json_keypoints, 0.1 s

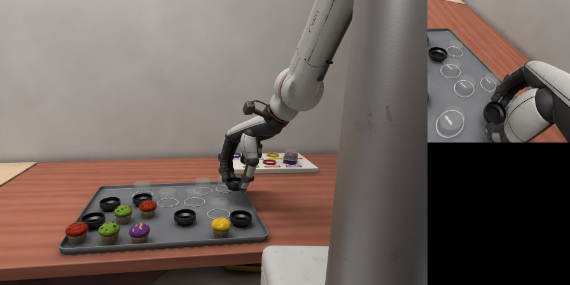R 529 207 872, -2 15 -99, 85 52 6, 44, tips 21 33 176, 34 98 178, 9 99 178, -14 60 82, -31 59 74. Base. Camera -215 249 1143, 97 2 -22, 3 -100 0
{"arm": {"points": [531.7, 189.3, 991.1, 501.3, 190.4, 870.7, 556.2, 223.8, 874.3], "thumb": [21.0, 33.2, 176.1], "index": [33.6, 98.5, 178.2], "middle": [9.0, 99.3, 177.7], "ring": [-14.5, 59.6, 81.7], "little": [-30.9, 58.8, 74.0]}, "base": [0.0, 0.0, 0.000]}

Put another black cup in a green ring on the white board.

{"arm": {"points": [571.1, 181.8, 1007.8, 544.7, 187.4, 888.3, 588.9, 210.0, 889.9], "thumb": [21.8, 39.3, 175.0], "index": [33.1, 95.7, 177.6], "middle": [8.9, 98.1, 177.1], "ring": [-14.3, 59.4, 81.8], "little": [-30.1, 58.4, 74.7]}, "base": [0.0, 0.1, 0.000]}
